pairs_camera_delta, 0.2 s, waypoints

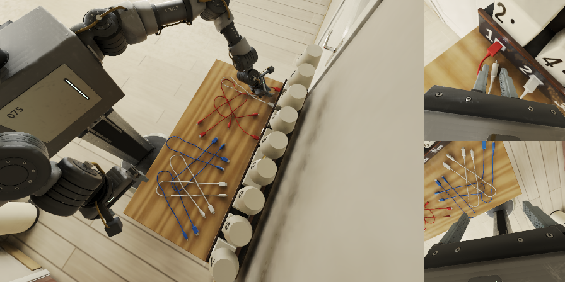R -228 146 510, 4 34 94, -67 71 -23, 110. L 299 -256 991, 67 18 72, 12 93 -35, 24. Camera 1728, -4 -34 -94

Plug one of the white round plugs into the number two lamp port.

R: position x=-1 y=+0 z=+0 | L: position x=+2 y=+3 z=+5 rotation rx=-0.1 ry=+0.1 rz=+0.1
